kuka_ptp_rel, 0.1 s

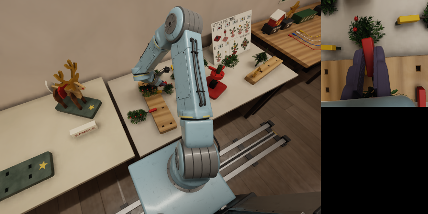R joints 24 54 31 112 -108 79 -46, 533 -139 147, 1 -67 -74, -100 -2 1, 13. Torso joints 533. Base. Camera 3 153 808, 49 -25 -83, -46 -89 0

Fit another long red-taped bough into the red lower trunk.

PTP_REL {A1 3.01, A2 -1.60, A3 -0.35, A4 1.52, A5 -1.21, A6 -2.53, A7 -1.00}
GRIP(0.0)
